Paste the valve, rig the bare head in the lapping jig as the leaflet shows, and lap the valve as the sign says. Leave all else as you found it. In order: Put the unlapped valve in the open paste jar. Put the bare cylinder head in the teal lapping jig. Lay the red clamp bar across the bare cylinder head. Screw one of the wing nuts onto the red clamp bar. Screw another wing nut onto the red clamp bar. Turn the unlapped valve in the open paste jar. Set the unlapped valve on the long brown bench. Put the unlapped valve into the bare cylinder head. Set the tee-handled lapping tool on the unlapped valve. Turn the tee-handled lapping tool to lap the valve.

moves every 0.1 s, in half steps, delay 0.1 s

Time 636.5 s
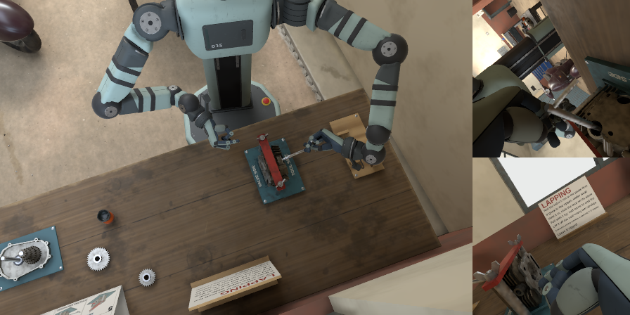C572 R492806362597517483483500401000t517537567i515540604m505537562r492534555e391784387 L547797351409528471528491404000t513448597i518464603m504476595r491463547e598739401

L508500517459512483500
L506500523414526470500
L505504528392532463500
L509510527390534461500
L512516524389534459500t506481485e521450567
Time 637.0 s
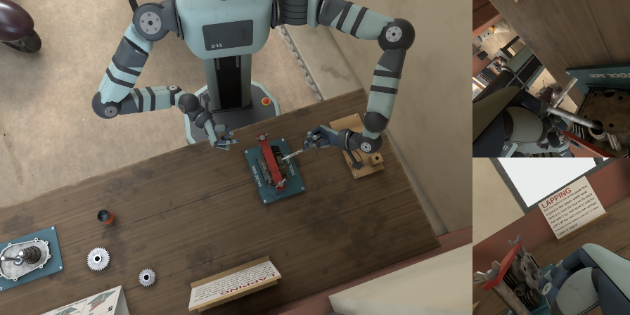C572 R492806362597517484483500401000t517537567i515540604m505537562r492534555e391784387 L545797354409528470505436424000t513448597i518464603m504476595r491463547e600722410

L515520519389534459500e528478573
L518522514388534462500e536506578
L519524510390534461500e540532579
L520524505391532461500
L521522501392530463500
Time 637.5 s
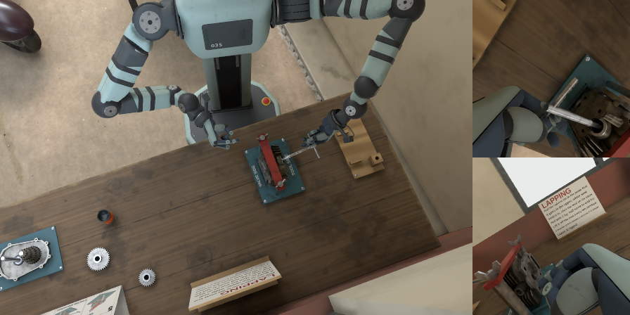C572 R492806362597516484483500401000t517537567i515540604m505537562r492534555e391784387 L546801356409528471469405506000t512448597i518464603m504476595r491463547e607722425

L519520495395530466500
L520518491397528466500
L522514488401526467500
L522510488406524468500
L521504486406526468500
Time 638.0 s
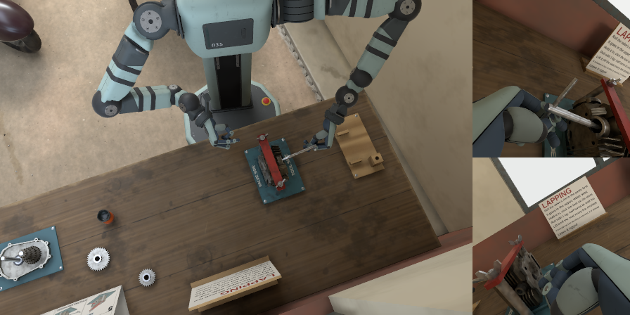C572 R492806363597517483483500401000t517537567i515540604m505537562r492534555e391784387 L548805354409529471461461584000t513448597i518464603m504476595r491463546e613741436

L519498487397528468500
L515492492414524476500
L511490503483502498500
L507488513550480521500
L504488517581470529500
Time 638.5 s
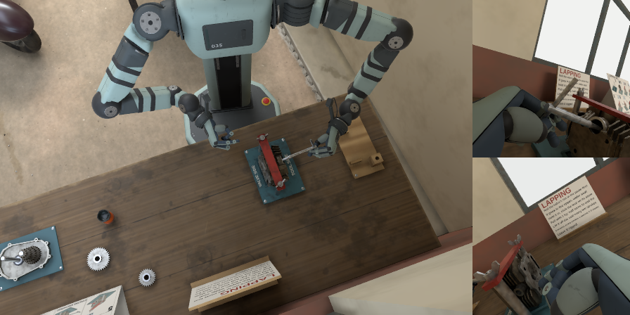C572 R492806362597517483483500401000t517537567i515540604m505537562r492534555e391784387 L549805351409530470477526594000t512448597i518464603m504476595r491463546e610749423

Re501498498 L504490517588470532500t507480485e517462584
L503492514591470533500e507468562
L502492510595468534500e498458519
L504490507601468535500e490430476
L505488505603466534500
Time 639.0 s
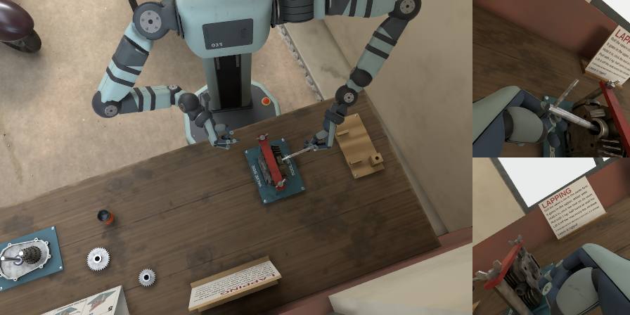C572 R492806363597517483483500401000t517537567i515540604m505537562r492534555e391784387 L548804354409529470459447574000t512448597i518464603m504476595r491463546e613738437

L507486502607464533500
L509486502610462535500
L508486500611462534500
L510488498612462536500
L511490495614462536500
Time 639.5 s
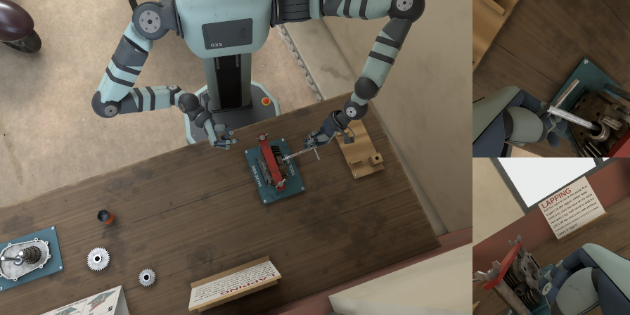C572 R492806362597517483483500401000t517537567i515540604m505537562r492534555e392784387 L547800355409529471474404486000t512448597i518464603m504476595r491463546e604720420

L513494493614462536500
L515496492614462536500
L515496492614462536500
L513496495598468531500
L510496508527490508500
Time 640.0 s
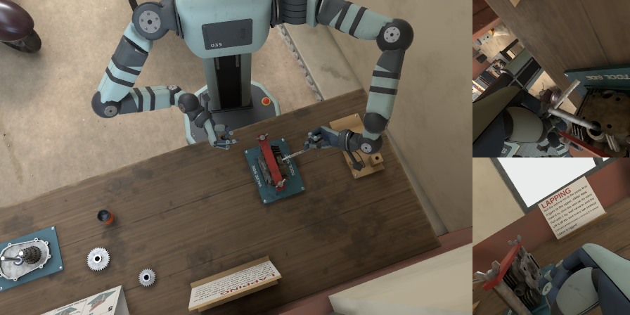C572 R492806362597517483483500401000t517537567i515540604m505537562r492534555e392784387 L546797352409529471516460410000t512448597i518465603m504476595r491463547e598730403

L505498521446514482500
L505504528399528467500
L507510529390534461500
L512516524390534461500e521452567
L515520519390534461500e528480573
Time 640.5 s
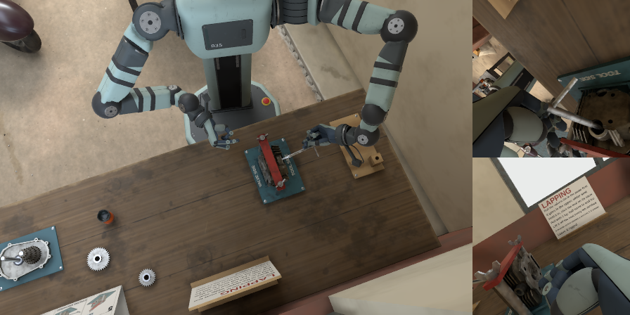C572 R492806362597516483483500401000t517537567i515540604m505537562r492534555e391784387 L545798355409528470501428430000t513448597i518464603m504476595r491463547e600722410

L518522514388534462500e536506578
L519524510388532462500e537532575
L520524505391532461500e539560575
L520522499394530462500e541584581
L521520495394530464500
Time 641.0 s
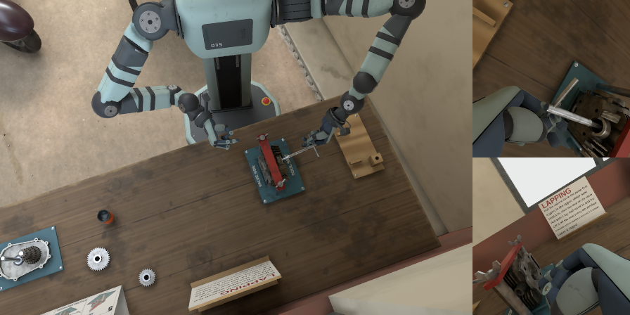C572 R492806363597517484483500401000t517537567i515540604m505537562r492534555e391784387 L546802356409528471464410526000t513448597i518464603m504476595r491463547e609725429

L521518493397528466500
L522514490401526467500
L522510488406524468500
L521506486404526468500
L519498487397528468500
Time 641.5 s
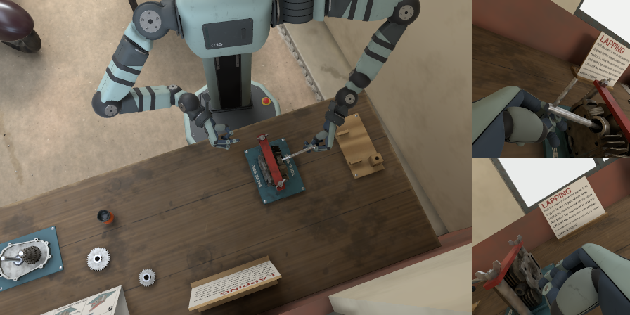C572 R492806362597517483483500401000t517537567i515540604m505537562r492534555e391784387 L549806353409530470465486593000t513448597i518464603m504476595r491463546e612744430

L516492490404528470500
L512492497438516484500
hold
L510494508494500501500
hold
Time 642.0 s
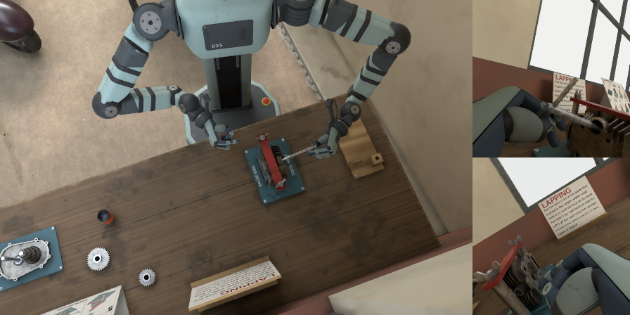C572 R492806362597517483483500401000t517537567i515540604m505537562r492534555e392784387 L550805350409529469482540590000t513448597i518464603m504476595r491463546e608753419

hold
L510494506536486514500
L507492513575474527500
L503490520591470533500
Re498498499 L502492518591470533500e518460588
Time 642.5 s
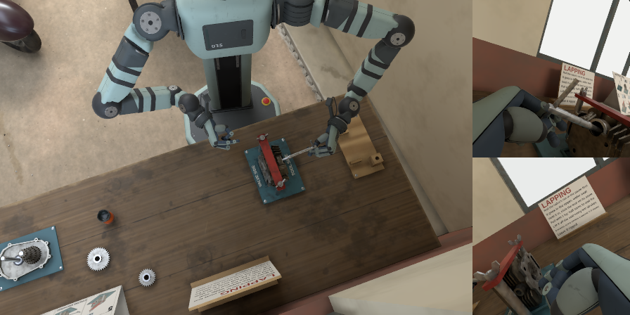C572 R492806362597517483483500401000t517537567i515540604m505537562r492534555e391784387 L549805351410530469473515595000t513448597i518464603m504476595r491463546e611747426

L503494512593470533500
L502492510595470534500
L504490507599468533500
L503488505603466534500
L505486503607464533500
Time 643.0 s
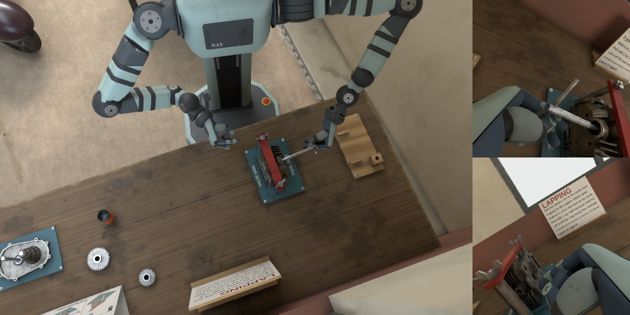C572 R492806363597517483483500401000t517537567i515540604m505537562r492534555e391784387 L548803355409528471459434563000t513448597i518464603m504476595r491463546e612735435

L507486502610464535500
L508488500611462534500
L510488498613462534500
L511490495614462536500
L513492493614462536500
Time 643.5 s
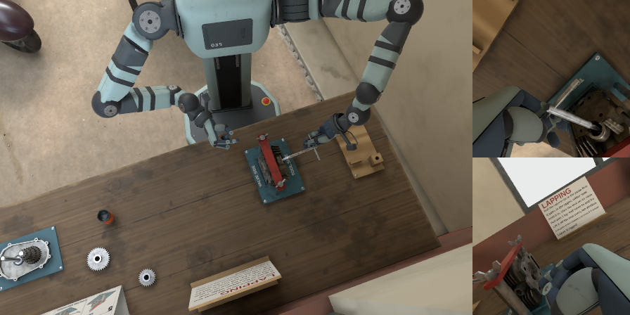C572 R492806362597517483483500401000t517537567i515540604m505537562r492534555e391784387 L546800355409529471481407468000t512448597i518464603m504476595r491463547e602719416

L515496492614462536500
L515496492614462536500
L513496495605464534500t507480484
L510496506535486510500
L505498519451514483500
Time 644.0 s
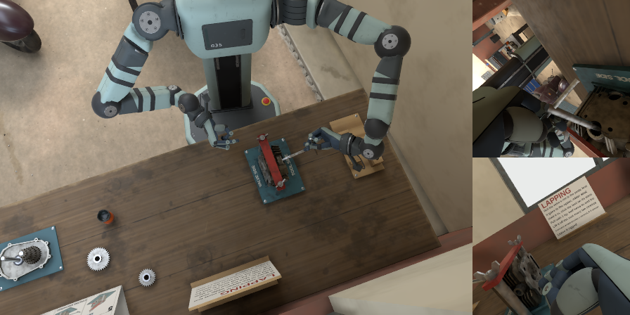C572 R492806362597517483483500401000t517537567i515540604m505537562r492534555e391784387 L546797351409529471522476406000t512448597i518464603m504476595r491463547e598734402

L503502528401528467500
L507510529390532463500t506481485
L512516524390534461500e521450567
L515520519390534461500e528476573
L518522514390534461500e533502574
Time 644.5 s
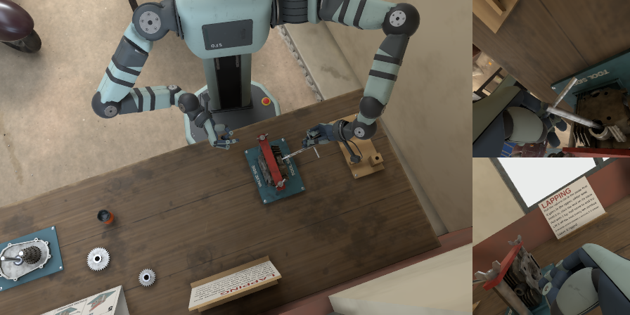C572 R492806362597516484483500401000t517537567i515540604m505537562r492534555e391784387 L545798355409528470493417445000t513448597i518464603m504476595r491463547e601720413

L519524510390534461500e537528573
L520524505390532461500e539556575
L521522501392530463500e541582581
L520522497394530464500e532596572
L521520493397528466500e521588551
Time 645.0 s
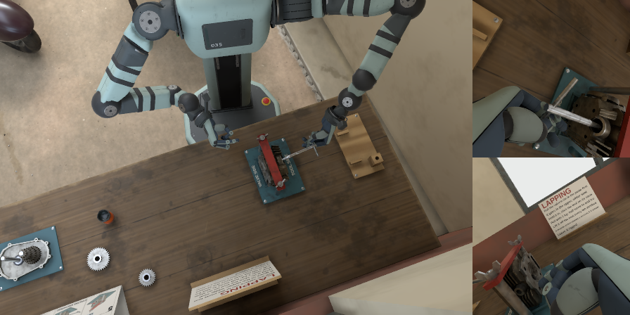C572 R492806362597517483483500401000t517537567i515540604m505537562r492534555e391784387 L547803356409528471461418543000t512448597i518464603m504476595r491463546e611729432

L520514489401526467500e509562510
L521510486406524468500
L521506486406526470500
L519500487397528468500
L515492492409526473500
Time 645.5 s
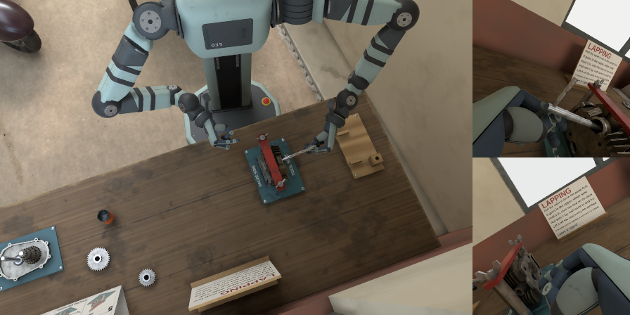C572 R492806362597517483483500401000t517537567i515540604m505537562r492534555e391784387 L549806352409530471467493594000t513448597i518464603m504476595r491463546e612744430

L511490501476504496500
L507488513548480519500
L502488518584470531500
Re501498498 L502490518591470533500e517462584
L503492514593470533500
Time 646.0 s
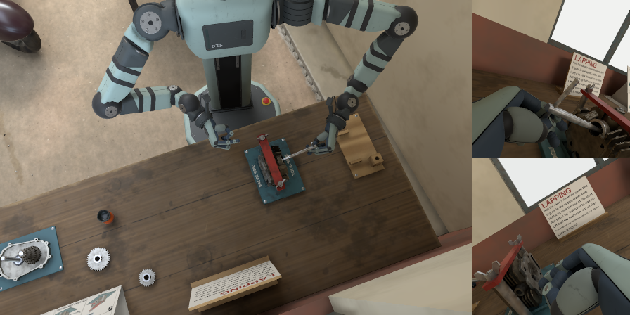C572 R492806362597517484483500401000t517537567i515540604m505537562r492534555e391784387 L549805352410530469467496594000t512448597i518464603m504476595r491463546e612744430

L502492510595468534500
L504490507599468533500
L505488505603466534500
L507488502607464533500
L507486502610462535500
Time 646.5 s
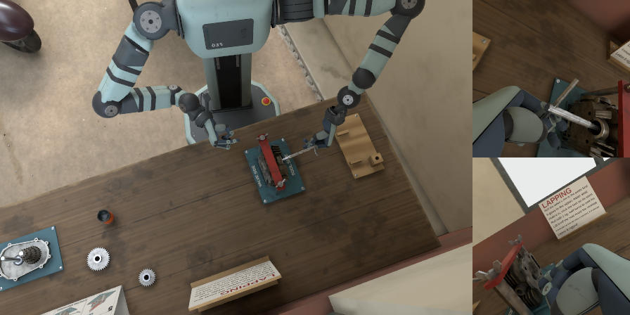C572 R492806362597517483483500401000t517537567i515540604m505537562r492534555e392784387 L547803355409529471460420545000t512448597i518464603m504476594r491463546e610729432

L508486500611462534500
L509488496614462536500
L513490495614462536500
L513494493614462536500
L515496492614462536500
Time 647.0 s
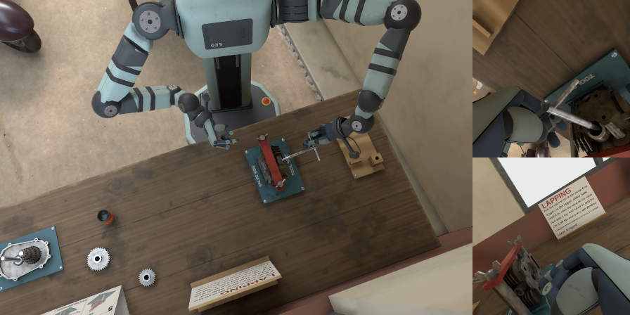C572 R492806362597517483483500401000t517537567i515540604m505537562r492534555e392784387 L546799354409529471490415448000t512448597i518465603m504476594r491463547e601720412

L515496492614462536500
L513496495598466531500t507480485
L508496508527490508500
L505498521444516481500
L505504530399530465500
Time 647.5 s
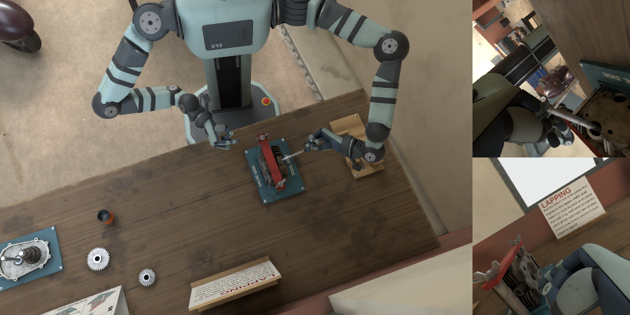C572 R492807362597517483483500401000t517537567i515540604m505537562r492534555e391784387 L546797351409528471523477405000t512448597i518465603m504476594r491463547e598734402

L507510529390532463500
L512516522390534461500e523454568
L515520519390534461500
L518522514388534462500
L519524510390532461500
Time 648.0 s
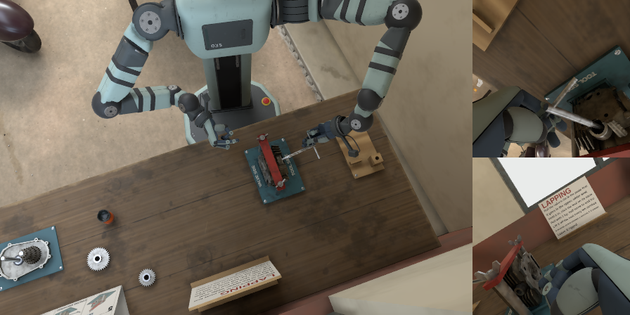C572 R492806362597516484483500401000t517537567i515540604m505537562r492534555e391784387 L546799356409528470483408465000t513448597i518465603m504476595r491463547e603720417

L520524505391532461500
L521522501392530463500
L519520495395530466500
L520518491397528466500
L522514488401526467500
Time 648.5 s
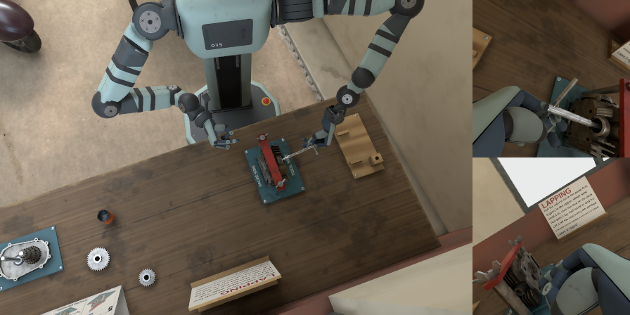C572 R492806363597517484483500401000t517537567i515540604m505537562r492534555e391784387 L547804356409528471460431560000t513448597i518465603m504476595r491463546e612734436

L521510486406524468500
L519506487406526468500
L517498487397528468500
L514494490402528471500
L505496495438516484500
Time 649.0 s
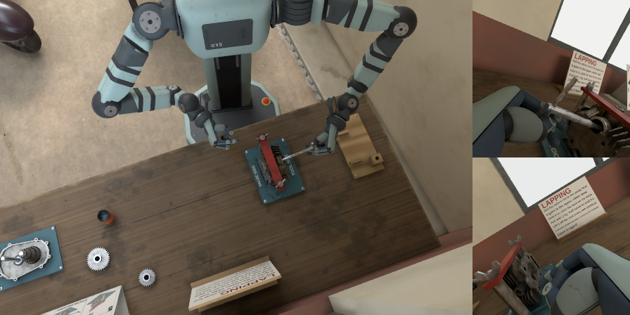C572 R492806362597517483483500401000t517537567i515540604m505537562r492534555e391784387 L549806351409530470473514595000t513448597i518464603m504476595r491463546e611747425

L498498499476506496500
L490500500
L487500499
L487500499
hold
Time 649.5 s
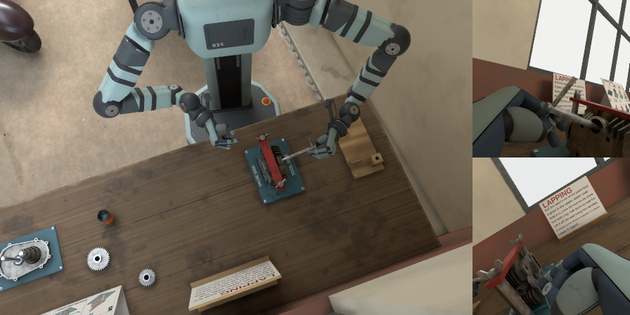C572 R493806363597517484483500401000t517537567i515540604m505537562r492534555e392784387 L549806350410529469482541589000t513448597i518464603m504476595r491463546e608754418

hold
hold
L503496505
L510494508
L514492507
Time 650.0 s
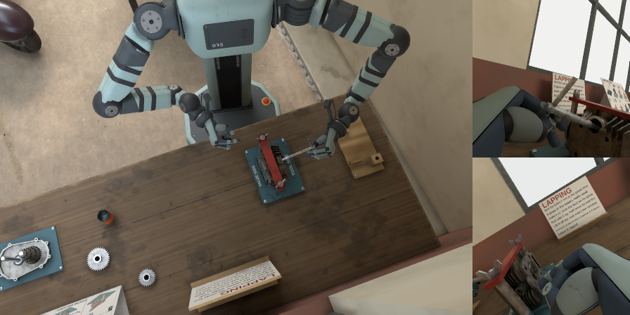C572 R493806362597517483483500401000t517537567i515540604m505537562r492534555e392784387 L549806350410529469482541590000t513448597i518464603m504476595r491463546e607754418

L512492507505498505500
L509492510537488516500
L506490515572476525500
Re501498498 L502490518590470531500e527442592
L502490516591470533500
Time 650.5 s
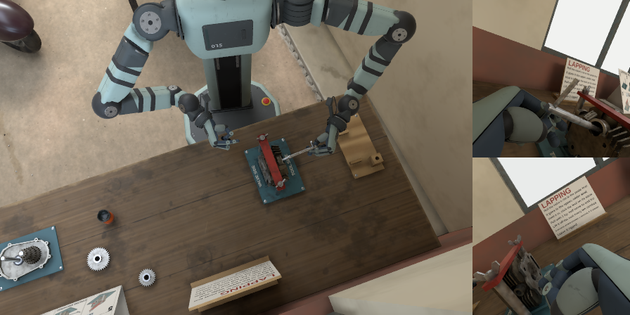C572 R492806362597517483483500401000t517537567i515540604m505537562r492534555e391784387 L549805352410530469470506595000t513448597i518464603m504476595r491463546e611747425

L501492514591470533500
L502492510594470532500
L504490507599468533500
L505488505603466534500
L505486503607464533500
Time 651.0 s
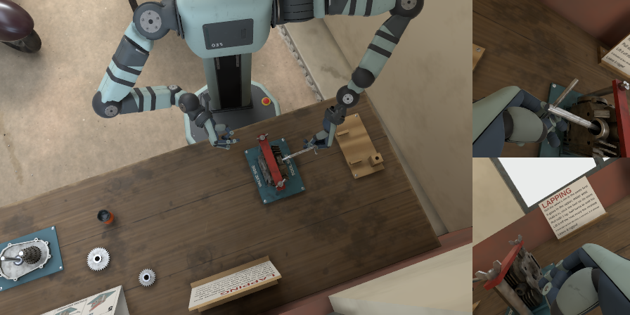C572 R492806362597517483483500401000t517537567i515540604m505537562r492534555e392784387 L548803355409529470459427555000t513448597i518464603m504476595r491463546e612735435

L506486501610464535500
L508486500611462534500
L510488498614462536500
L511490495614462536500
L513492493614462536500
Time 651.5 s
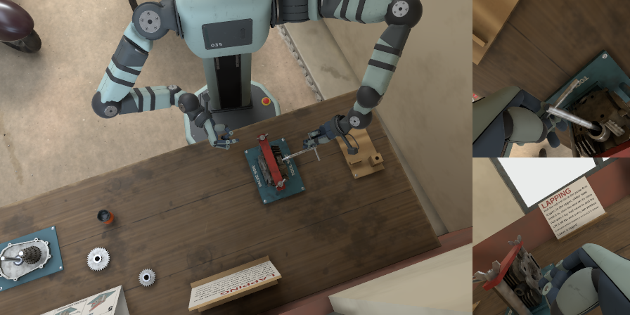C572 R492806362597517483483500401000t517537567i515540604m505537562r492534555e392784387 L546799354409529471489414449000t512448597i518465603m504476595r491463547e601720412

L515496492614462536500
L515496492614462536500
L513494495603464532500
L510496508533486510500
L505498521451514483500
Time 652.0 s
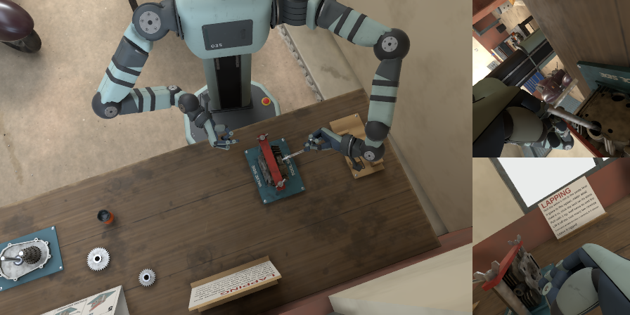C572 R492806362597517483483500401000t517537567i515540604m505537562r492534555e392784387 L546797351409529471524480405000t512448597i518464603m504476595r491463547e598734402

L505502528404530468500
L507510527390534463500
L512516524388534462500e521450567
L515520519388534462500e531480575
L516522515390532461500
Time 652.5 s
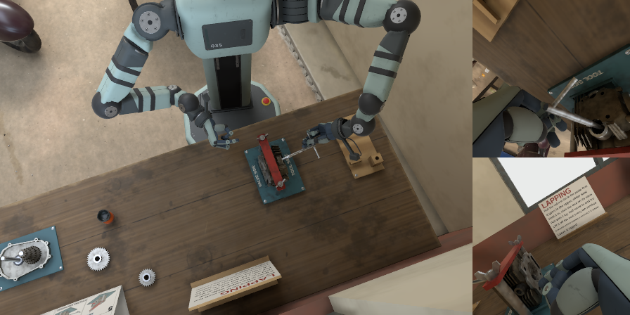C572 R492806362597516484483500401000t517537567i515540604m505537562r492534555e392784387 L545799356409528470488412454000t513448597i518464603m504476595r491463547e601720413

L519524510390532461500
L520524505391532461500
L521522501392532463500
L519520495394530464500
L521518493397528466500
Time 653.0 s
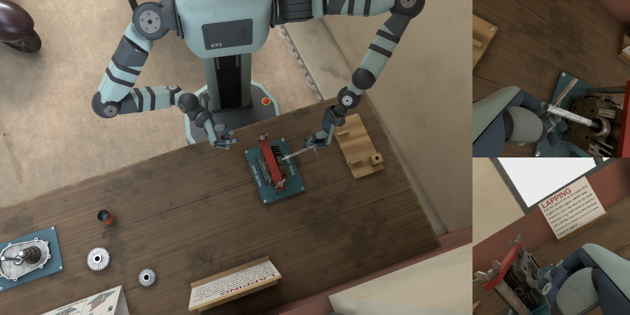C572 R492806362597517484483500401000t517537567i515540604m505537562r492534555e392784387 L547803356409528471460424551000t513448597i518464603m504476595r491463546e611729432

L520514489401526467500
L521512486406524468500
L521506486406526470500
L519498487400528469500
L515492492409526473500
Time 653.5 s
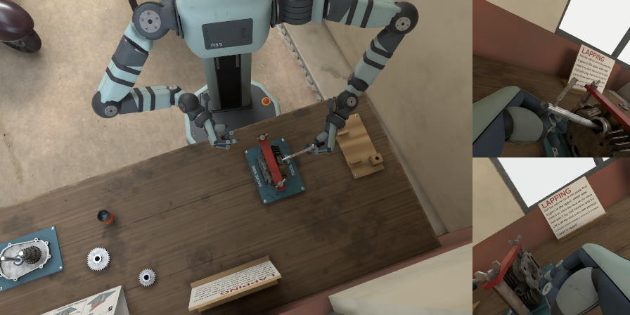C572 R492806362597517483483500401000t517537567i515540604m505537562r492534555e392784387 L549806352409530470470502595000t513448597i518464603m504476595r491463546e612744430

L511490501476504496500
L505488513548482519500
L502488518584470531500
Re500498498 L502490518588470532500e517462584
L503492512591470533500e507470562
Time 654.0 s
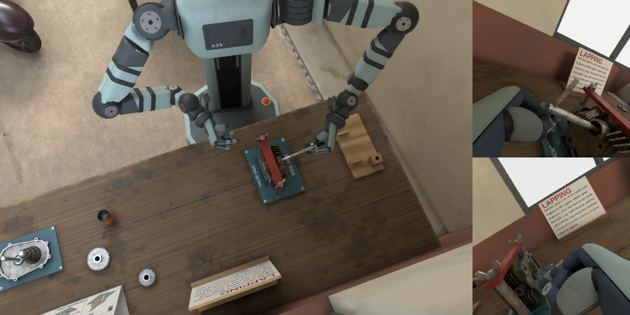C572 R492806363597517483483500401000t517537567i515540604m505537562r492534555e392784387 L549804353409530470465487593000t513448597i518464603m504476595r491463546e612744430

L502492510595468534500e498458519
L504490507601466535500e487432472
L505486505603466534500e475410442
L507486502605464534500e463414427
L506486501610464535500e459430424
